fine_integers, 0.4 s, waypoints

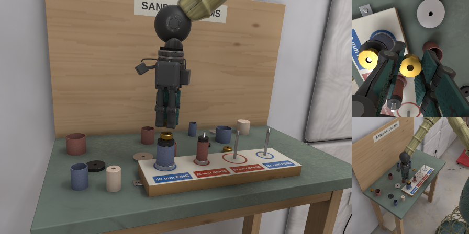R 673 -183 996, 1 1 -100, 56 -83 0, 25. Camera 198 245 1180, 69 -67 -27, -68 -73 5
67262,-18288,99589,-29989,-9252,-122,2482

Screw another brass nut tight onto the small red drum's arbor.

61105,-21727,101495,-28630,-12961,36,1624
